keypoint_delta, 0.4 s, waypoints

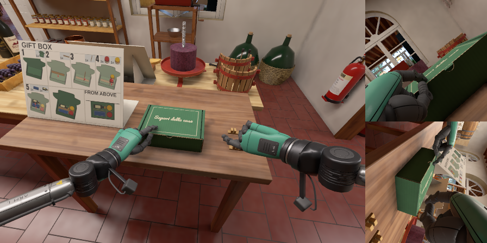R 198 361 333, 10 47 87, -99 0 12, 0, tips 32 78 95, 28 109 121, 5 40 64, -10 38 58, -22 38 55. L -116 446 363, 26 78 56, -33 62 -71, 0, tips 33 -78 94, 29 -110 121, 5 -40 64, -10 -37 59, -22 -37 54. Base. Head -10 35. Camera 484, 2 68 73, 100 -2 0

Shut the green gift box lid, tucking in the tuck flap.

R500500501501500499501500500t501499500i500500500m500500500r500499500l501500500 L495469499500500500500501500t500500500i500502500m500500500l500500500 B500500500 E503502
